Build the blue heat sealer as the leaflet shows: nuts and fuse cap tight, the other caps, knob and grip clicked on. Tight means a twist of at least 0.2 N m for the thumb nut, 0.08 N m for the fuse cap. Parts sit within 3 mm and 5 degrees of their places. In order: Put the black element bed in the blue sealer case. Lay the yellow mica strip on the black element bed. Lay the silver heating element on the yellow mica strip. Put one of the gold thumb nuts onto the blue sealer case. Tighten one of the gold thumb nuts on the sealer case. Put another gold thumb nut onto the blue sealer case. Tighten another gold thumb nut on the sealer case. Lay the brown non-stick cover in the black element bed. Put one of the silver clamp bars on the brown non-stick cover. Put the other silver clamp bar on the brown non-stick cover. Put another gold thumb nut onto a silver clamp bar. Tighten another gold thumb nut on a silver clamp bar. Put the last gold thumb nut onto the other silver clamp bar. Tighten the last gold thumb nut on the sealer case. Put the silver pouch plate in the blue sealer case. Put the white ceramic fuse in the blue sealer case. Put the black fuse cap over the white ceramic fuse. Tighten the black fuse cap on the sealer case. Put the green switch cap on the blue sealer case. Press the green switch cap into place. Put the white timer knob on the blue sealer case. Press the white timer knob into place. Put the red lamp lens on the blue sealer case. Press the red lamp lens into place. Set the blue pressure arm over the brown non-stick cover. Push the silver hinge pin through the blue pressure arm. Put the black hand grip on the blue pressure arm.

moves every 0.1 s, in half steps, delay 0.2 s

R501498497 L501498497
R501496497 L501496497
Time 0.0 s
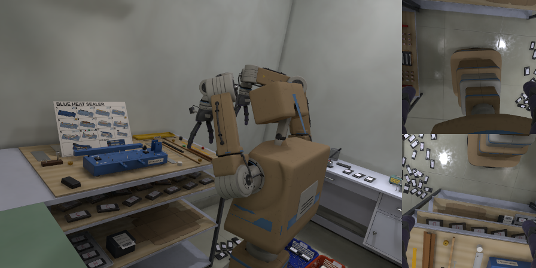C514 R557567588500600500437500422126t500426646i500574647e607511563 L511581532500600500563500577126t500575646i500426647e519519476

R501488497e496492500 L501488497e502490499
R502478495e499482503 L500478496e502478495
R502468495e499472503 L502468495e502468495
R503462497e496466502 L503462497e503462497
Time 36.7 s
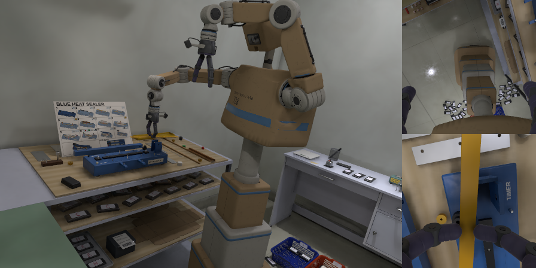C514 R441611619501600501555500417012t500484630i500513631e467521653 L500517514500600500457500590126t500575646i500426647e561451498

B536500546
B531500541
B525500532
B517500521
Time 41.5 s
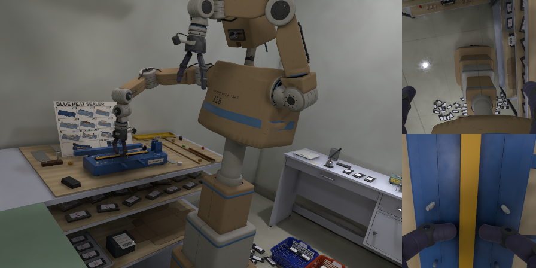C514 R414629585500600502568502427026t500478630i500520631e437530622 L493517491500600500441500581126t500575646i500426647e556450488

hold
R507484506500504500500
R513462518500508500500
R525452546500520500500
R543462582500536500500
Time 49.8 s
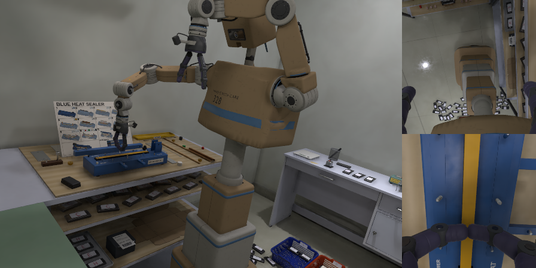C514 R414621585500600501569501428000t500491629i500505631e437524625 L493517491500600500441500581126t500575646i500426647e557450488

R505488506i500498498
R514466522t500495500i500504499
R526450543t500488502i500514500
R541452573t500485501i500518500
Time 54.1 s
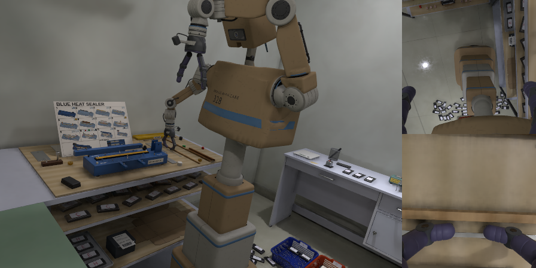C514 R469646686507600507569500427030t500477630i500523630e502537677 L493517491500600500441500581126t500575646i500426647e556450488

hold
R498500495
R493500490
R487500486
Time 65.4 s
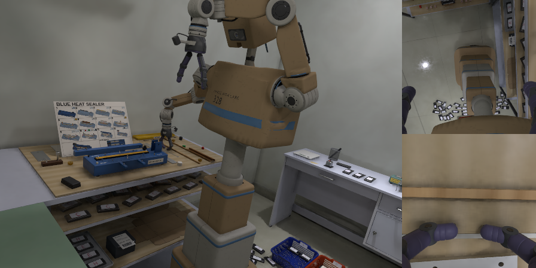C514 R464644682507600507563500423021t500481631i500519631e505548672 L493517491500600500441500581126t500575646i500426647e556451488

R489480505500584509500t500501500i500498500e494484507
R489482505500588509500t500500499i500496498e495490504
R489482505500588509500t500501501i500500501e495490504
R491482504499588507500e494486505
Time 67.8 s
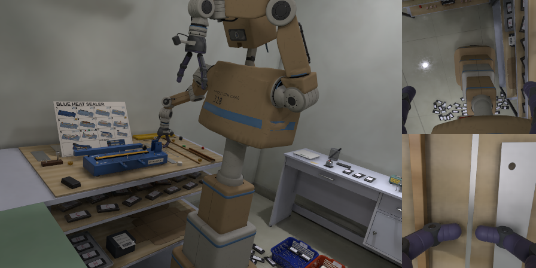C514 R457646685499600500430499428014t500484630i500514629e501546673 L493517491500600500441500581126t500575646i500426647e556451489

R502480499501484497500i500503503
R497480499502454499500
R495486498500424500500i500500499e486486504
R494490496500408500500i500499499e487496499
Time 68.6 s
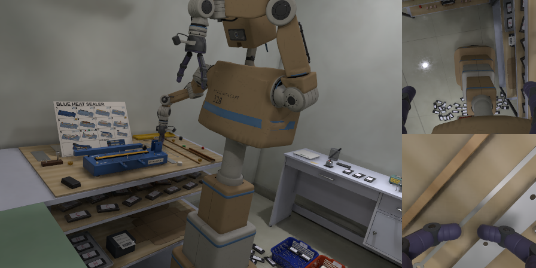C514 R454642685500600500511500401016t500484630i500516631e498542674 L493517491500600500441500581126t500575646i500426647e556450488

R494492496500404500500e488498499
R495498498500416500500e489510494
R495504498500436500500e491518491
R497512499501464502500
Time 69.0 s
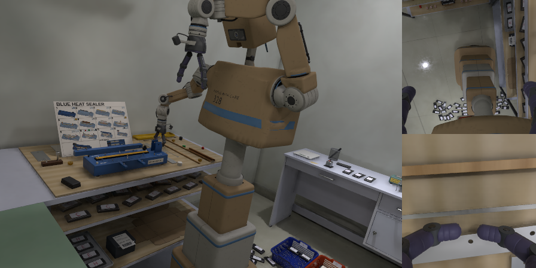C514 R452642684500600500571500430016t500484630i500516631e496543674 L493517491500600500441500581126t500575646i500426647e557450488

R501518497501488502500e495524489
R497512488e495522489
R489502481500500500500e491518489
R487498480e487514490
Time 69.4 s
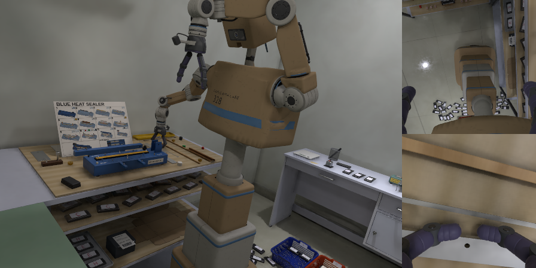C514 R451646683500600500582500442016t500484630i500516631e496547672 L493517491500600500441500581126t500575646i500426647e557450488

R489496481
R499484492
R511474504500506500500
R517478510500532500500
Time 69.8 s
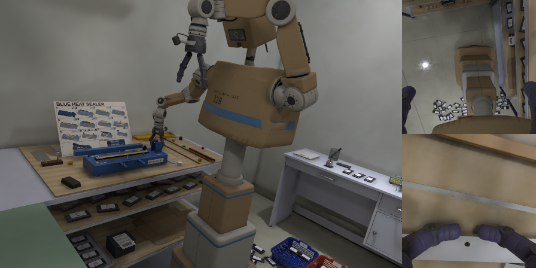C514 R448645680500600500582500442016t500484630i500516631e495549671 L493517491500600500441500581126t500575646i500426647e556451488

R518486507500560500500
R518492505500582500500
R518494505500594500500
R518496505500602500500e512508497
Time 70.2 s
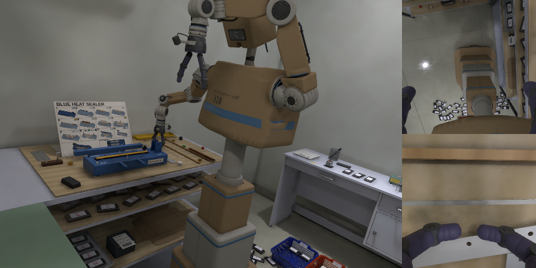C514 R451642682500600500554500416016t500484630i500516631e499549671 L493517491500600500441500580126t500575646i500426647e557450488

R518498505500602500500e510496502
R518498507500602500500e509492505
R520498506500600500500e509492505
R517498503500592500500e508496503
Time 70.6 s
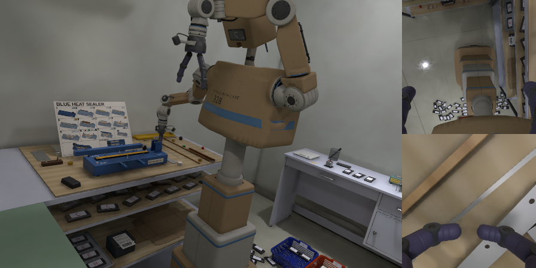C514 R455642683500600500482500402016t500484630i500516631e502550671 L493517491500600500441500581126t500575646i500426647e556451488

R515498504500580500500e503496503
R510508502500554500500
R506520499500524500500
R504522498
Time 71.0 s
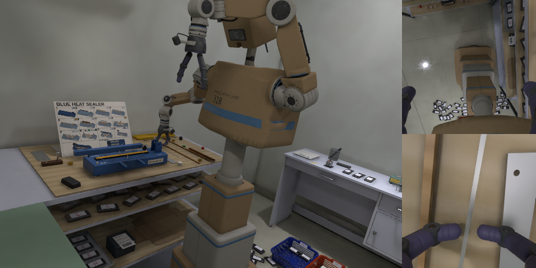C514 R457643684500600500432500427016t500484630i500516631e503549672 L493517491500600500441500581126t500575646i500426647e556451488

R503512501
R502504499
hold
hold
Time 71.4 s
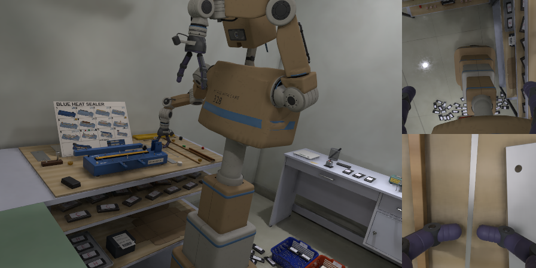C514 R457646684500600500430500429016t500484630i500516630e502551671 L493517491500600500441500581126t500575646i500426647e556451488

Rt500504501i500496501
hold
Ri500496501
Rt500503500i500496500
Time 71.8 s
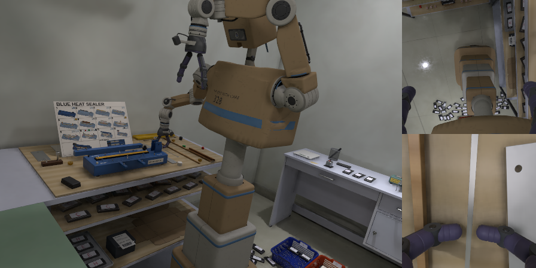C514 R457646684500600500430500428011t500487630i500514630e502551671 L493517491500600500441500581126t500575646i500426647e556451488

Ri500496500
Rt500503501i500496501
Rt500503501i500496501
Rt500503501i500496501
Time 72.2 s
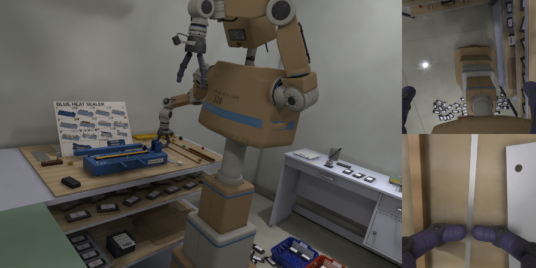C514 R457646684500600500430500428003t500490629i500509630e502551671 L493517491500600500441500581126t500575646i500426647e556451488

Rt500498501i500501501
Rt500501499i500496498
Rt500504497i500492495
Rt500506496i500489494
hold
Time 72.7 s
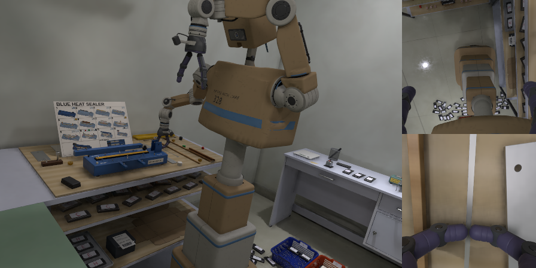C514 R457646684500600500430500428001t500491629i500508630e502551671 L493517491500600500441500581126t500575646i500426647e556451488

Rt500507496
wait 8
R504498498
R504494498
R504486498
R504470498
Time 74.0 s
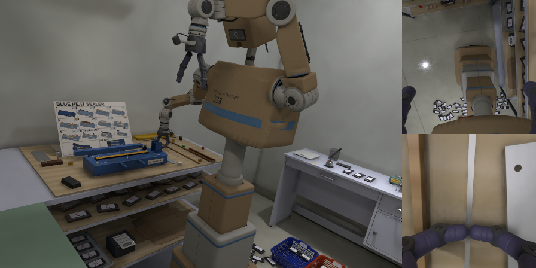C514 R457646684501600500430500429001t500491629i500508630e502551671 L493517491500600500441500581126t500575646i500426647e556451488

R504458498
R503452501e505468515
R503454501e499462518
R502470499e499474512
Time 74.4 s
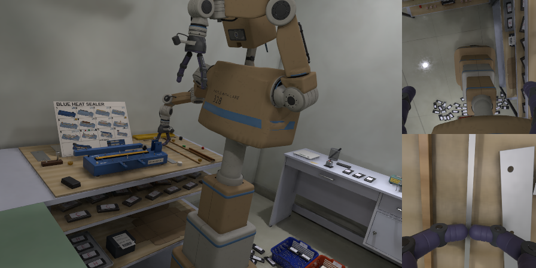C514 R457639684500600500430500428000t500491629i500508630e504547673 L493517491500600500441500581126t500575646i500426647e556450488

Re497490503
hold
hold
R502460495500498500500e501464513
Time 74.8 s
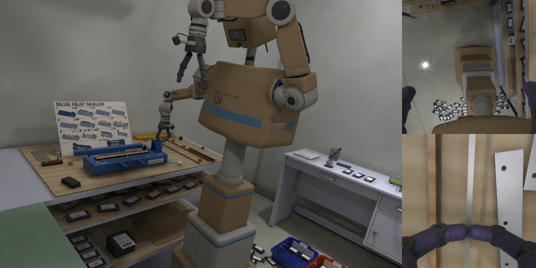C514 R457635684500600500430500428000t500491629i500508630e504543674 L493517491500600500441500581126t500575646i500426647e556450488

R498422486500494500500e498426525
R486400464500484500500e485404526
R475402439498474501500e469402518
R463418411497462499500e442404508
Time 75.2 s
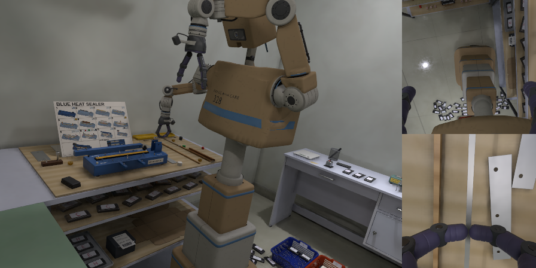C514 R456622681500600501434501425000t500491629i500508630e504531678 L493517491500600500441500581126t500575646i500426647e556451488

R456446392497454499500e422428497
R451468380497448499500
R451484380497446499500
R450492378497446499500
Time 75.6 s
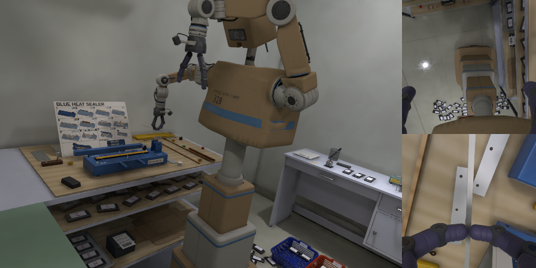C514 R446610660500600500461500408000t500491629i500508630e490516678 L493517491500600500441500581126t500575646i500426647e556450488

R450496378497446499500
R451496380497446499500
R449496380497446499500
R449496380498446501500
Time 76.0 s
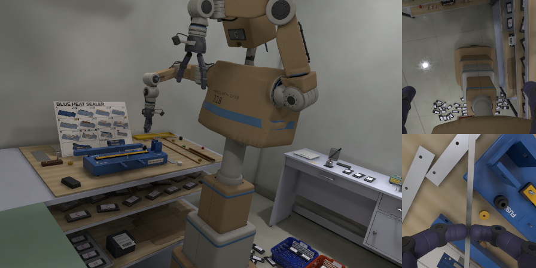C514 R435609634501600500500500400000t500491629i500508630e467516668 L493517491500600500441500581126t500575646i500426647e557450488

R452498381498448501500
R451500380498448501500e415502402
R452508381498448501500
R451522386498448501500
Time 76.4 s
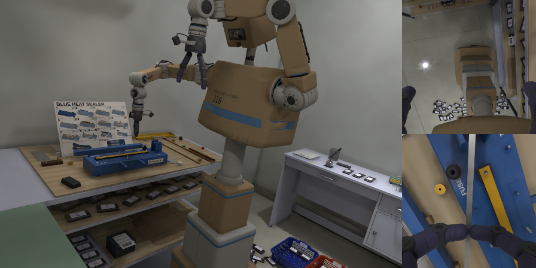C514 R424610608502600499539498408000t500491629i500508630e448518650 L493517491500600500441500581126t500575646i500426647e557450488

R458540396498454501500
R474550431498470501500
R486552463499482503500
R497534488
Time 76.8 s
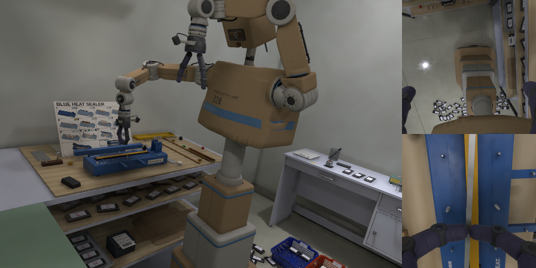C514 R415618587504600499566497425000t500491629i500508630e437521627 L493517491500600500441500581126t500575646i500426647e557450488

hold
hold
hold
R502496499
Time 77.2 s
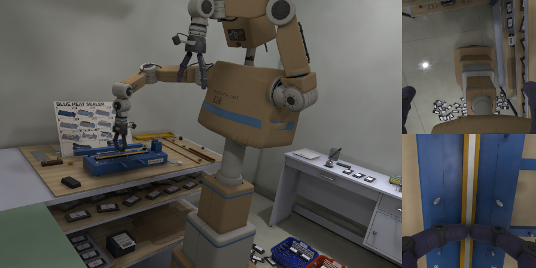C514 R414623585503600499569498427000t500491629i500508630e437524625 L493516491500600500441500581126t500575646i500426647e557450488

hold
R502502499
R504510500498500501500
R504516500
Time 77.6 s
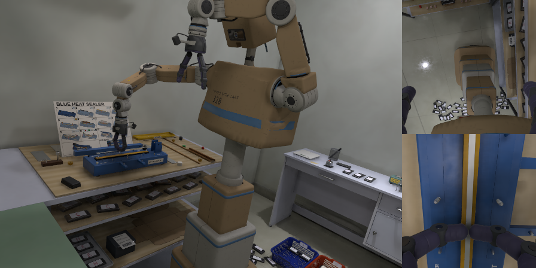C514 R414623585502600499569498427000t500491629i500508630e437524624 L493517491500600500441500581126t500575646i500426647e557450488

R503514501
R503508501
hold
hold
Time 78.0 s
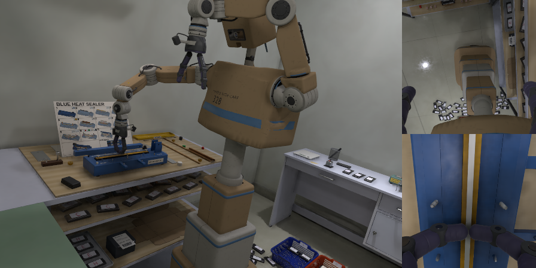C514 R414627585502600498569497427000t500491629i500508630e437526624 L493517491500600500441500581126t500575646i500426647e557450488

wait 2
Rt500506496i500489492
R504496500
hold
R504496500
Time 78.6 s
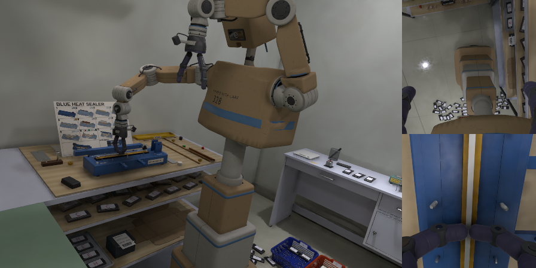C514 R414627585502600498569497427000t500491630i500508630e437526624 L493517491500600500441500581126t500575646i500426647e557450488

hold
hold
R504504500
R504510500
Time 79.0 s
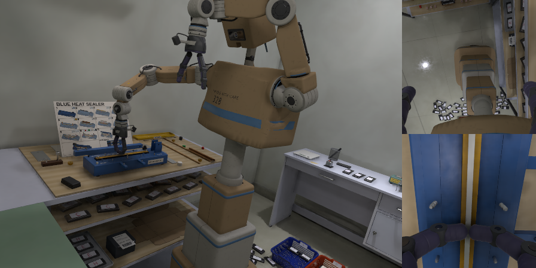C514 R414627585502600498569497427000t500490630i500507629e437526624 L493517491500600500441500581126t500575646i500426647e557450488

Rt500507495i500490495
R503500501i500493498
Rt500503498i500497500
Rt500502500i500499501
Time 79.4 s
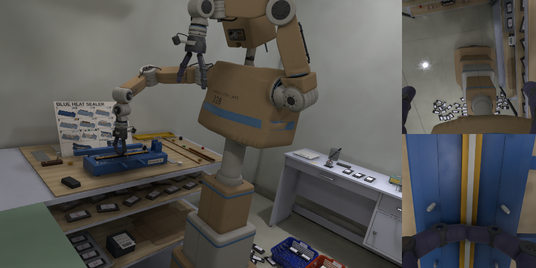C514 R414629585502600498569497427000t500492629i500504627e437527624 L493517491500600500441500581126t500575646i500426647e557450488

Rt500503499
Ri500498500
Rt500504498i500497499
Rt500501499i500500499
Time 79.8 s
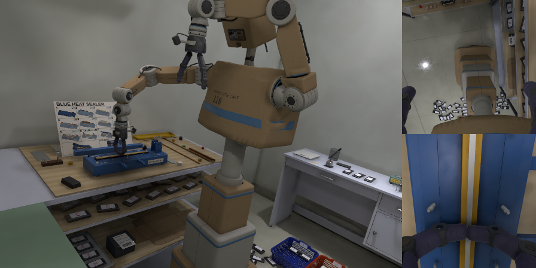C514 R414629585502600498569497427000t500492630i500504629e437527624 L493517491500600500441500581126t500575646i500426647e557450488

Rt500496500i500506501
Rt500492500i500511502
hold
Ri500507501
hold
